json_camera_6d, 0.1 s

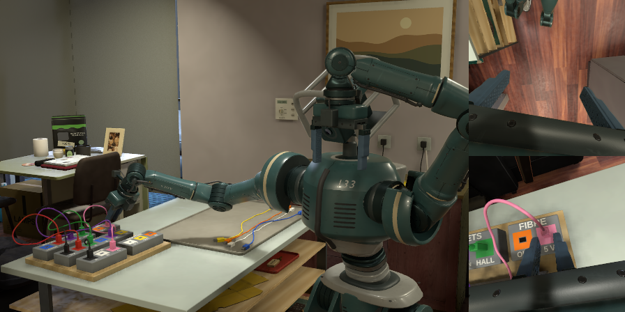R -431 215 2000, -49 74 46, 54 -16 83, 21. L 224 10 1218, 1 99 17, 67 12 -74, 110. Base. Camera 633, -1 -99 -17
{"right": {"position": [-0.431, 0.215, 2.000], "rotation": [-0.686, -0.652, 0.323, 0.541, -0.161, 0.826], "gripper": 0.021}, "left": {"position": [0.224, 0.010, 1.218], "rotation": [0.746, -0.124, 0.654, 0.666, 0.119, -0.737], "gripper": 0.110}, "base": [0.000, 0.000, 0.000]}

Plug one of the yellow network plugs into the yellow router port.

{"right": {"position": [-0.417, 0.179, 1.984], "rotation": [-0.687, -0.651, 0.323, 0.541, -0.161, 0.826], "gripper": 0.021}, "left": {"position": [0.224, 0.010, 1.218], "rotation": [0.746, -0.124, 0.654, 0.666, 0.119, -0.736], "gripper": 0.110}, "base": [0.000, 0.000, 0.000]}
